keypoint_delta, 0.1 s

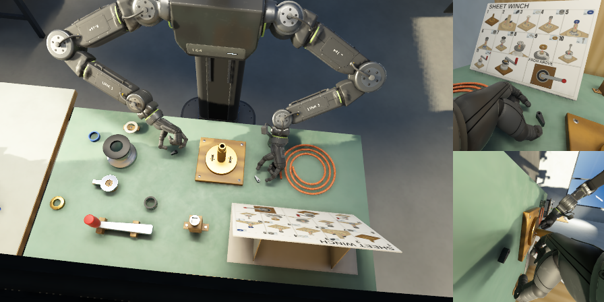R -146 989 447, 7 57 -82, 100 0 9, 25, tips 13 13 91, 13 65 92, 5 37 62, -9 34 56, -18 34 49. L 172 1010 371, -58 70 -40, -57 0 82, 25, tips 12 -14 105, 13 -65 106, 5 -37 62, -8 -34 55, -18 -33 50. Camera 1819, 4 91 41, 100 -4 0

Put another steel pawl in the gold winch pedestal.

R500500500496500500505500500t499499500i500500500m500500500r500500499l500500500 L486514491498500503503500496t500499500m500500499l500500500
